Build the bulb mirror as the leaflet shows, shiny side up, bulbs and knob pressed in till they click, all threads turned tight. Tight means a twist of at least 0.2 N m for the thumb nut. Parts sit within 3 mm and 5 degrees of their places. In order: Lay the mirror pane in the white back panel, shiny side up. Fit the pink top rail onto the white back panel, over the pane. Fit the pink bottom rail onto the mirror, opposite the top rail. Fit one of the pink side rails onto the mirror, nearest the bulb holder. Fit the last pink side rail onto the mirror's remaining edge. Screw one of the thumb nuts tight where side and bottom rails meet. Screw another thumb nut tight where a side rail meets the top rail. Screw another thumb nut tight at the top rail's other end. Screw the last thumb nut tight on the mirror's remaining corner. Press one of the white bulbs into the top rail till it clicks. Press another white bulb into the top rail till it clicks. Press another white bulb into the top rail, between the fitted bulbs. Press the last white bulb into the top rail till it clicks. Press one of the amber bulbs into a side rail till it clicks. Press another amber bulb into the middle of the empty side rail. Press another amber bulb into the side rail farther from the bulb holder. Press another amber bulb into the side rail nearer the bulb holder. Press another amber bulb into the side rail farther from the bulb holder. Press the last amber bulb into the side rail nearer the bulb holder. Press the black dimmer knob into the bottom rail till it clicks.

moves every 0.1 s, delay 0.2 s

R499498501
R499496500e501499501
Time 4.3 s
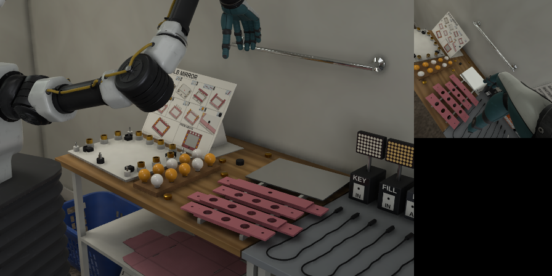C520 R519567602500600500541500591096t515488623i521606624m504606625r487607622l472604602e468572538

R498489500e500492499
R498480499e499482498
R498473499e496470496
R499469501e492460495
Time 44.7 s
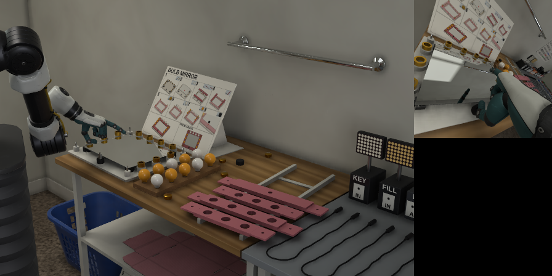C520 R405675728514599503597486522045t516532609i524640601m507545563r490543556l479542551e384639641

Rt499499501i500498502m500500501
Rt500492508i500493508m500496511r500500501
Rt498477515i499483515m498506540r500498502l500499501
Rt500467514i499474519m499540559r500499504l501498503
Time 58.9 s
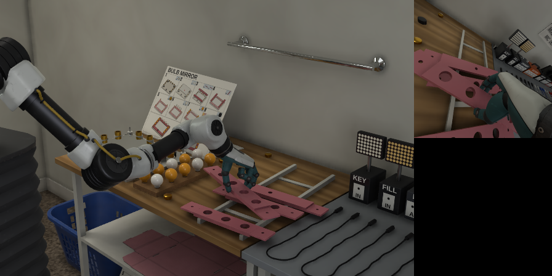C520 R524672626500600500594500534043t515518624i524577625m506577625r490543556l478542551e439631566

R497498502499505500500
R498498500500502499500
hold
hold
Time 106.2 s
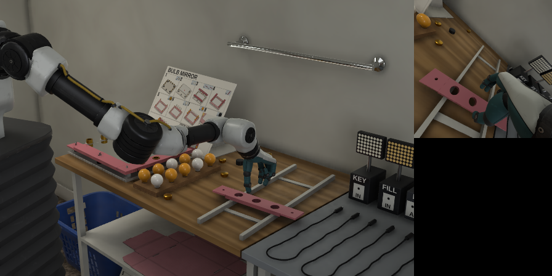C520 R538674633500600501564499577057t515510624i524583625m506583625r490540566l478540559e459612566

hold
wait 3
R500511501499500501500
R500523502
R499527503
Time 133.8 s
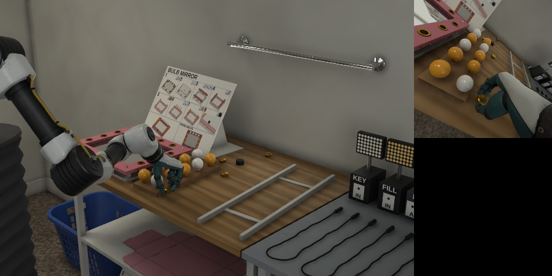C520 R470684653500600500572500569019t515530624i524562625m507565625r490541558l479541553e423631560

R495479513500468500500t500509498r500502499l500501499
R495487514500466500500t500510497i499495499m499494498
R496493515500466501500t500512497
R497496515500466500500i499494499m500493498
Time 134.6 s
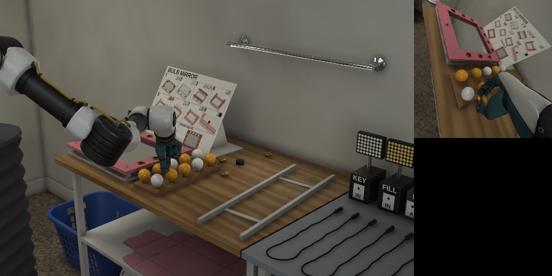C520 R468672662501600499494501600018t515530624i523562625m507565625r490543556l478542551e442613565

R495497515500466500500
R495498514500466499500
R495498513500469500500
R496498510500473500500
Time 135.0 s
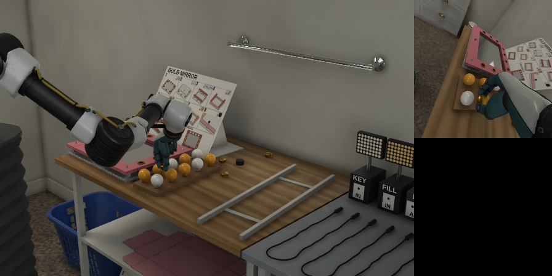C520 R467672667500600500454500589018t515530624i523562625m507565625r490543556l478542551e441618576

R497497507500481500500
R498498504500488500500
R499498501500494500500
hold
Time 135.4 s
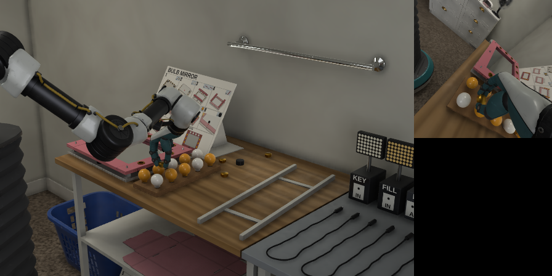C520 R465672671500600500427500568018t515530624i523562625m507565625r490543556l478542551e438622594

hold
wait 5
B500500502
B501500510
R498498499 B502499522
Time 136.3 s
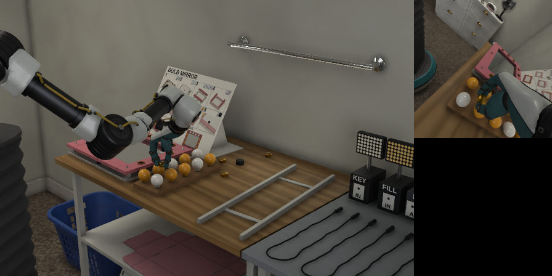C520 R465672672500600500425500566018t515530624i523562625m507565625r490543556l478542551e437622595

B502498534
B503498544
B504498554
R499498500 B504498563
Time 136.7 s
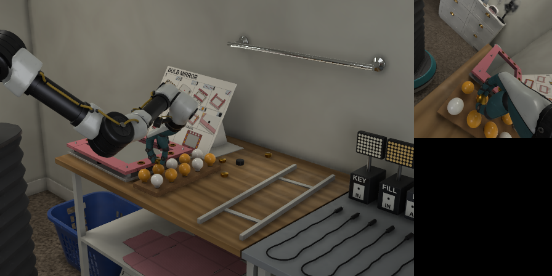C520 R460672681500600500421500561018t515530624i523562625m507565625r490543556l478542551e438622605

B505497570
B506497575
B506497578
B505497580
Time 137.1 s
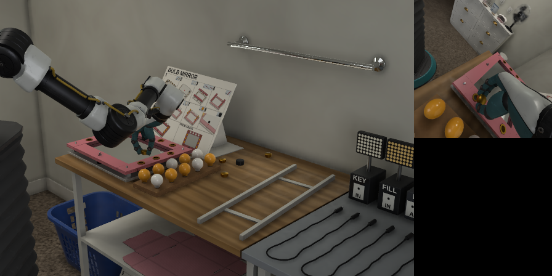C520 R443672706500600500411500545018t515530624i523562625m507565625r490543556l478542551e436622628

B505497582
B506497579
B506497577
Ri500495499m499492497 B505498570
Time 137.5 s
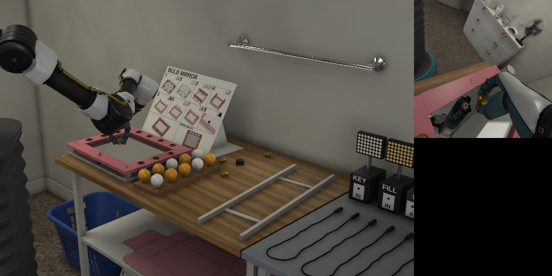C520 R420672728500600500403500526018t515530624i523562625m507565625r490543556l478542551e430622647

B504498563
B504498554
B503498545
B502499535
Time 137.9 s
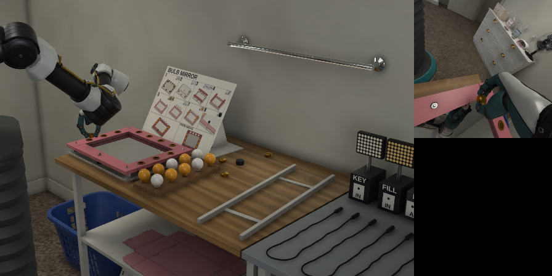C520 R391672745500600500400500505018t515530624i524562625m506565625r490543556l478542551e418622668

B502499524
B501499512
hold
hold
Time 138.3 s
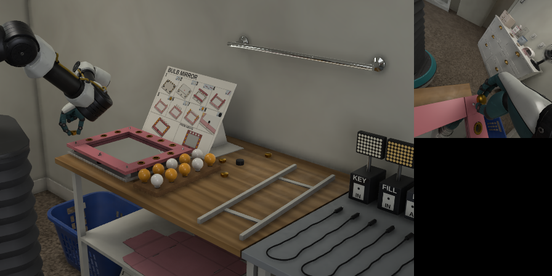C520 R376672752500600500400500494018t515530624i524561626m506565625r490543556l478542551e411622678

R505506498500501500500 B500500500
R510513498501503500500
R508512498
hold
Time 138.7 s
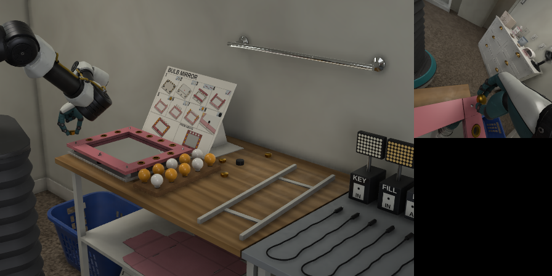C520 R375673752500600500400500494018t515530624i524561626m506565625r490543556l478542551e410622678

hold
R499498498
hold
hold
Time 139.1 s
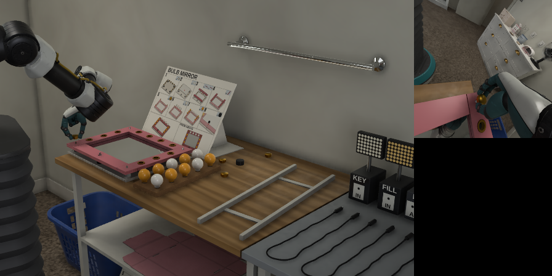C520 R378676752500600501400500496018t515530624i524561626m506565625r490543556l478542551e411622677

R500498499
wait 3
R500503498
R501507498
R501507497
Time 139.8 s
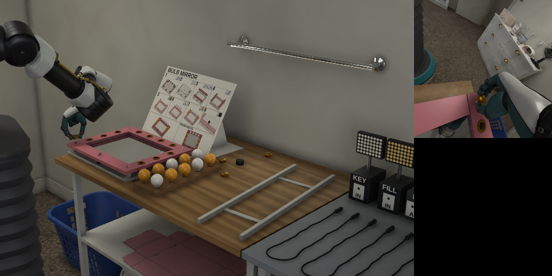C520 R378676752500600501400500496018t515530624i524561626m506565625r490543556l478542551e412622677

R500502498
R500500499
R499499501
R498499500
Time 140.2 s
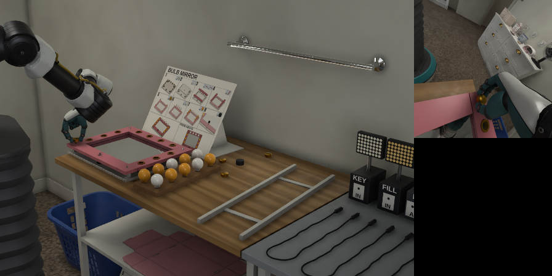C520 R378679751500600500400500496018t515530624i524561626m506565625r490543556l478542551e411623677

hold
R499500498
R500500498
hold
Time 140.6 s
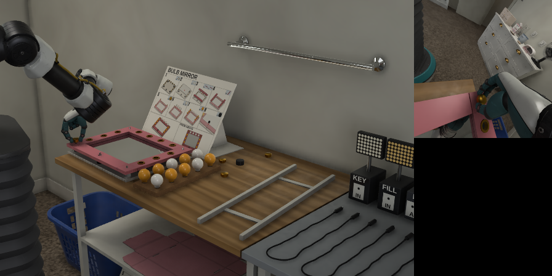C520 R378679752500600501400500496018t515530624i524561625m506565625r490543556l478542551e410623677

R500499499500503499500
R500498499500519499500
R500499498500537499500
R500499498500545500500
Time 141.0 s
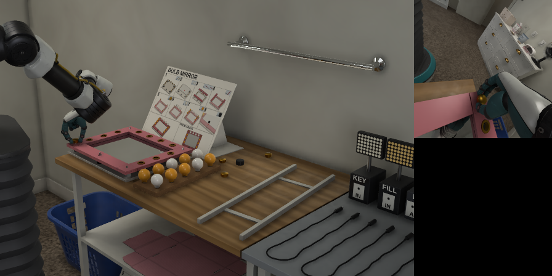C520 R378680752500600500400500497018t515530624i524561626m506565625r490543556l478542551e410623677

R499499498500545500500
R499499499501544500500i498495498
R499499499501544500500
R499499499501543500500
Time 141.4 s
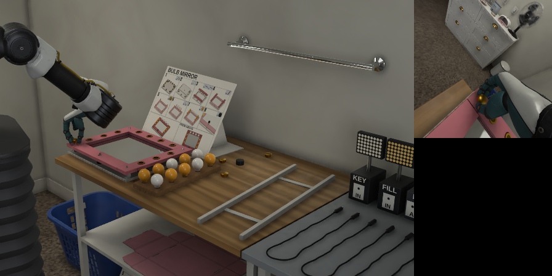C520 R377680751500600500413501549018t515531624i524561626m506566625r490543556l478542551e421624665

R499497499500530499500
R500494499500514499500
R500494499
hold
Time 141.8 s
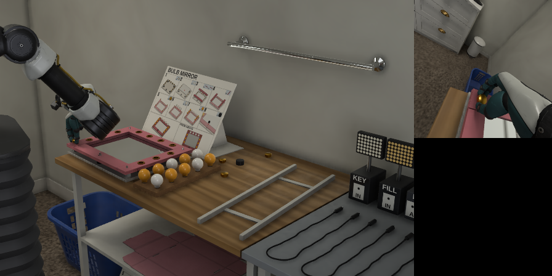C520 R377680751500600500451500587018t515531624i524562625m506566625r490543556l478542551e419631656

hold
R500496499t500506499i499496499m500494498
R501496500t500501500i500499500m500499500
R501497500t500498500i500502500m500502500
R503498501500501500500t500496500i500504500m500504500
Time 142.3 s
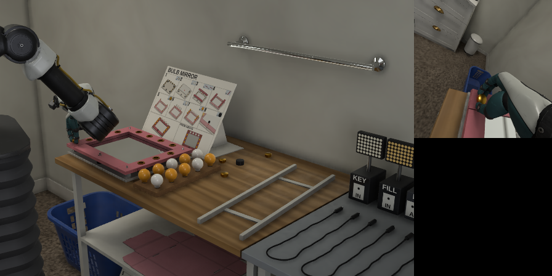C520 R377680751500600500453500588019t515531624i524563626m506566626r490543556l478542551e419631656

R510498505t500492499i500508499m500507499r500499501l500499501
R515498510i499508499r500497503l500500503
R509499515t500495500m500502500r500498506l500499504
R496499516i500501500r500499504l501497504
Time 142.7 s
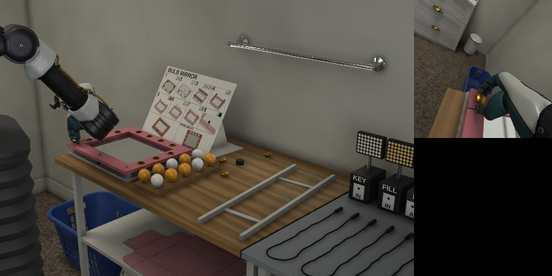C520 R380679753500600500454500589031t515525624i524570625m506572626r490542556l478541551e420629657

R485499505r500500503l501498505
R480498493r500500502
R477498488t501501500r500500502
R476497487m501499500r500500502l500500502
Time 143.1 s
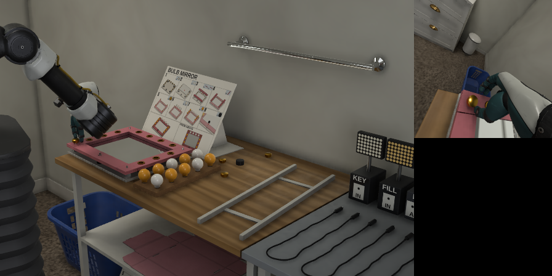C520 R378680757501600500454501589037t513520624i524572625m506572626r490540562l479539557e415632659

R485497477t506507499r500500502
R500498467t504507499r500500502
R514500477t501502500r500500502
R519499497t499500500
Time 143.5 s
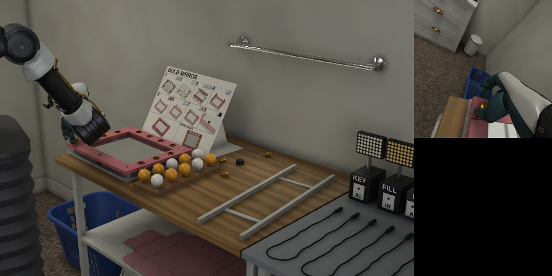C520 R372679751500600500454500589036t515521624i524572625m507572626r490540564l478539559e413635656

R521499510m499499499
R524500513t499499500m498495498
R526500511m497489497
R524499509i498495499m498489497
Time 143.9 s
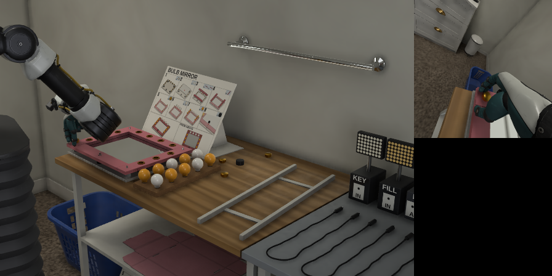C520 R377679747500600500453500588038t516523624i524572625m509581627r490540566l478539560e422630653

R505498517i497490499m499496499
R484498524500500500500i498490499m500501500
R472497515i500498500m501503501
R474498499i501501500
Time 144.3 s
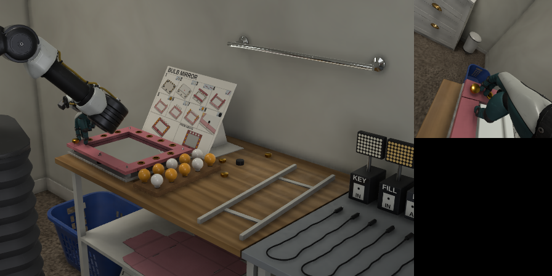C520 R385680753500600500454500589033t515522624i523572625m506569624r490540566l478539560e425626657

R476499490
R477498487
R486497476t506507500
R501498467t504507499
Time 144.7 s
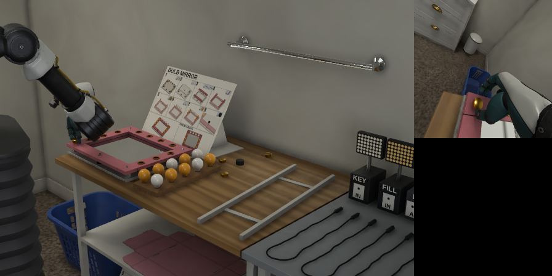C520 R376680755501600499454501589040t510516624i524571625m506572625r490540566l478539560e414633658

R513500477t501502500
R518499497t499500500
R521499511
R525500513m498495499
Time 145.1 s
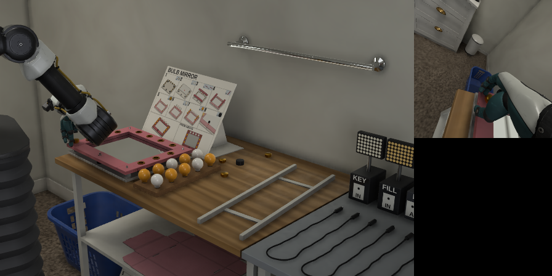C520 R374680745500600500454500589034t516523624i524571625m508574626r490540566l478539560e421631652

R526500511m497489498
R524499509i498496500m498489498
R505498517i497490499m499495499
R484498524i498490499m500501500
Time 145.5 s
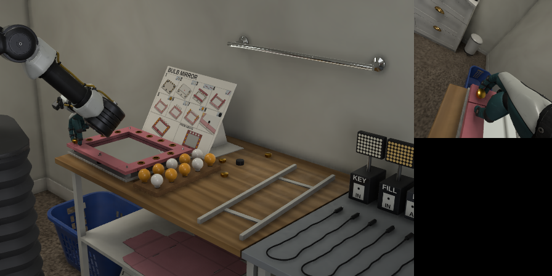C520 R383680751500600500453500588038t515523624i526580626m506572625r490540566l478539560e426625656

R472498516i500497500
R474498499i500501500
R476499490
R477498487t506502500i500502500
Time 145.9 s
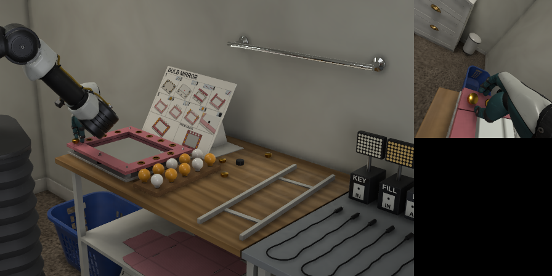C520 R379680757500600500454500589032t515522624i523569625m506571625r490540566l478539560e416631660

R486498476t508506500
R501498467t505507499
R513500477t501502500
R518499498t499500500
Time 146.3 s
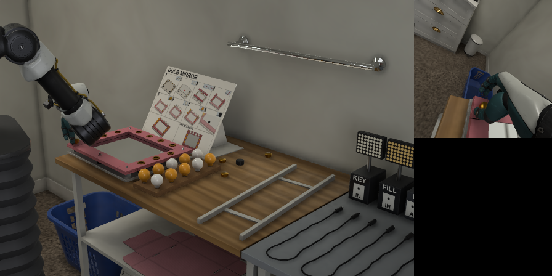C520 R372680751500600500454500589036t515521624i523571625m506571625r490540566l478539560e413635656

R521499510
R525500513
R526500511t499500500m498489498
R524499509i499495499m499489497
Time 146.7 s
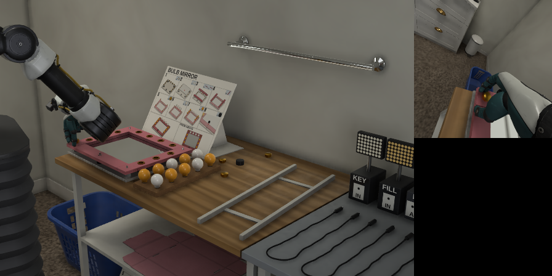C520 R377680747500600500453500588039t516522624i523572625m508581627r490540566l478539560e422630653

R505498517i498490499m500496499
R484498524i499490499m500501500
R472498515i500498500
R474498499i500501500
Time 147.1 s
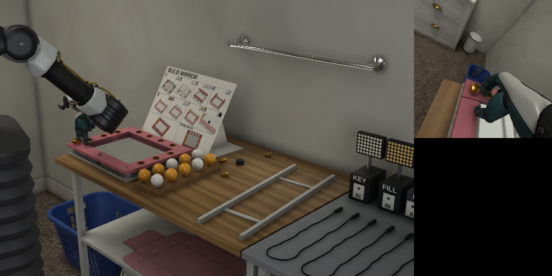C520 R385680753500600500454500589033t515522624i524572625m506569624r490540566l478539560e424626657

R477499490
R477498488t504503500
R486497476t506507500
R500498467t504507499
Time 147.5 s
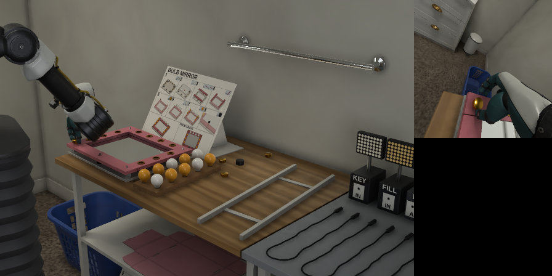C520 R376680755501600499454501589039t510517624i523571625m506571625r490540566l478539560e414633658

R513499477t501502500
R518499498
R521499511t499499500m500499500
R525500513t499499500m498495499
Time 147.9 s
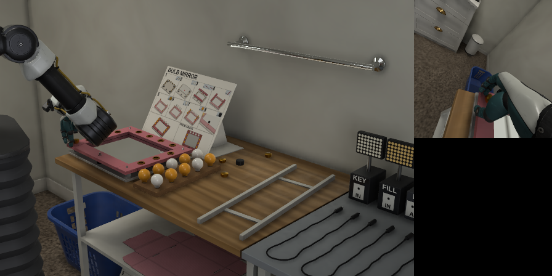C520 R374680745500600500454500589033t516523624i523571625m506573625r490540566l478539560e419632651

R526499510m498489498
R525499508m499489498
R512499510i498490499m500496499
R497499513i499490499m500501500
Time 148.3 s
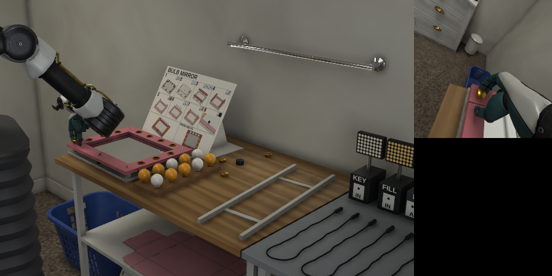C520 R381680750500600500453500588039t515522624i525580626m506573625r490540566l478539560e425627655

R490498511i500498500
Ri500501500
hold
Rm500501500
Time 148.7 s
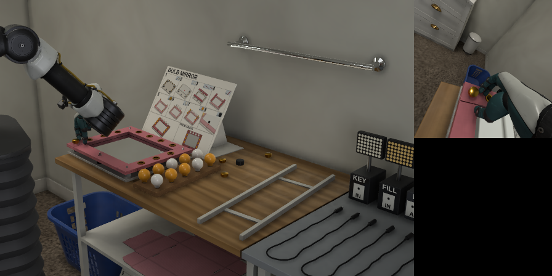C520 R384680754500600500454500589033t515522624i523569625m506570625r490540566l478539560e422628658

R500498499
R496498503
R490498510
R483498509
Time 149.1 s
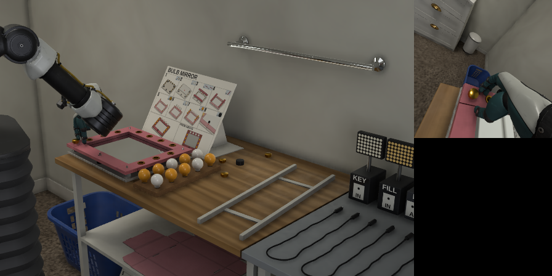C520 R383680755500600500454500589034t515522624i523571625m506571625r490540566l478539560e422628658

R480498498
R478499490
R476498488
R480497482t507505500
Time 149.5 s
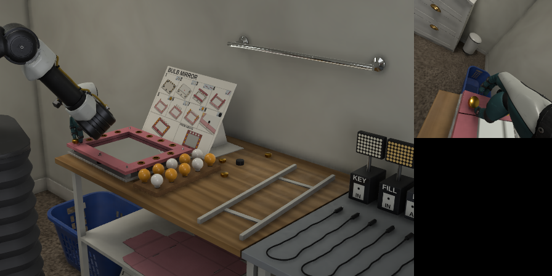C520 R378680757501600500454501589036t512521624i523571625m506572625r490540566l478539560e415632660

R492497470t507508500
R507499470t503504500
R516499487t500501500
R520499505t499499500
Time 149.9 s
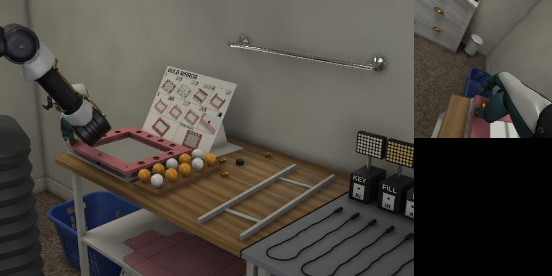C520 R372680749500600500454500589035t516522624i523571625m506572625r490540566l478539560e414635654

R523500512
R526500512t499499500m498491498
R526499508m499488498
R515499512i498492500
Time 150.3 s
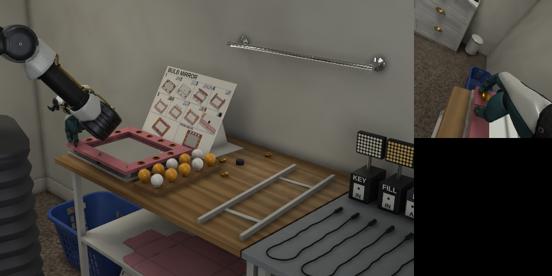C520 R378680748500600500453500588039t516522624i524573625m507580627r490540566l478539560e422629654

R494498522i499490499m500499500
R476497522m500502501
R472498507i500499500
R476499492i500501500m500502500
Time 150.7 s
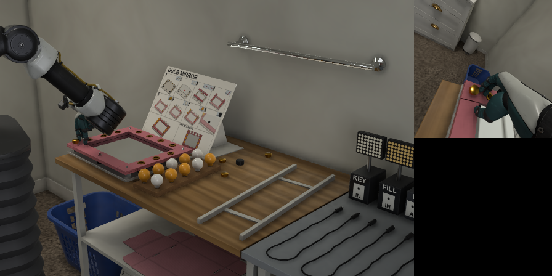C520 R384680754500600500454500589033t515522624i523571626m506569625r490540566l478539560e422628658

R476498489i500502500m500501500
R480498482t507505500
R493497470t507508499
R508499469t502505500
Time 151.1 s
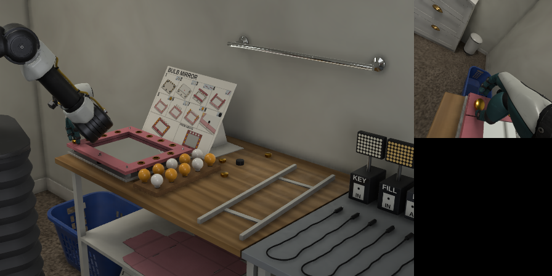C520 R375681754501600499454501589040t510516625i524571625m506571625r490540566l478539560e413634658

R516499487t500501500
R519499505t499499500
R523500512t499499500
R526499512m498491498
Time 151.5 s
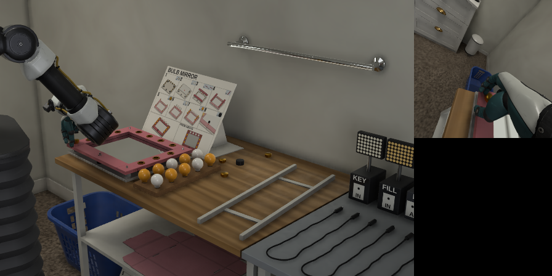C520 R374680745500600500454500589035t516523624i524572625m507575626r490540566l478539560e420632652

R526499509m498488497
R515499513i498492499m499491497
R494498523i498489499m500499500
R476497521m500502501
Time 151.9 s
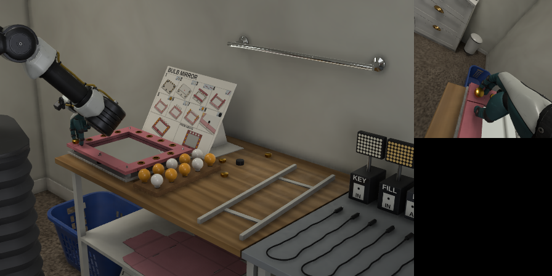C520 R383680751500600500453500588038t515522624i525580626m506571625r490540566l478539560e425626655

R472498506i500499500
R476499492i500502500m500502500
R476498489
R481498482t507505500
